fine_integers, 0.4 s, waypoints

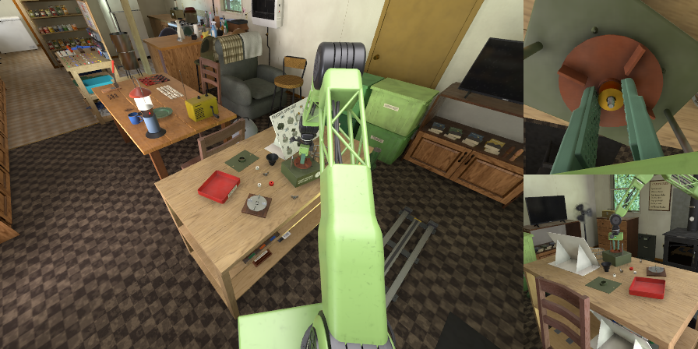R 931 -184 105, 0 0 -100, 91 -43 0, 23. Base. Head -8 43. Camera 22 183 892, 72 -10 -68, -14 -99 0
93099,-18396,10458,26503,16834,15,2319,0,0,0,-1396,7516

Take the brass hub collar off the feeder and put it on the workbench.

93096,-18397,11249,26503,16830,18,1297,0,0,0,-1417,7514
